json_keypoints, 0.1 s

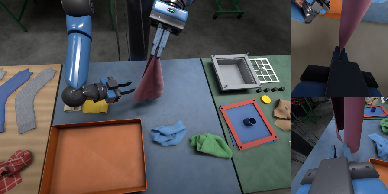R 472 -29 188, -42 80 -44, 89 47 0, 26. L 478 56 411, 83 -29 -47, 26 96 -14, 6. Base. Camera 738 10 704, -39 5 -92, 0 100 6
{"right": {"points": [522.6, -125.1, 239.9, 452.2, -40.1, 187.5, 492.7, -18.8, 187.6]}, "left": {"points": [377.6, 90.9, 467.0, 481.1, 68.4, 408.9, 474.2, 43.2, 412.5]}, "base": [0.0, 0.0, 0.000]}

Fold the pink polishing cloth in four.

{"right": {"points": [522.7, -125.0, 239.8, 452.2, -40.0, 187.4, 492.8, -18.7, 187.5]}, "left": {"points": [377.4, 90.9, 466.8, 480.7, 68.0, 408.9, 474.2, 43.8, 412.3]}}
